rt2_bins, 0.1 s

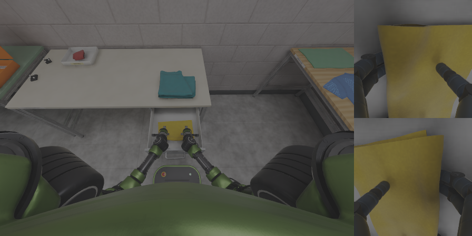R 424 -73 653, 27 0 -96, -96 1 -27, 73, tips 0 -45 145, 12 45 146, -12 45 146. L 425 98 652, 28 -1 -96, 96 -1 28, 74, tips 0 45 146, 12 -46 147, -12 -46 147. Base. Head 0 62. Camera 96 0 1575, 47 0 -88, 0 -100 0

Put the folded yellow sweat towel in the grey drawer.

0 127 128 128 128 128 128 109 128 128 128 128 128 128 128 128 128 127 128 128 128 128 128 109 128 128 128 128 129 128 128 128 128 128 128 128 128 128
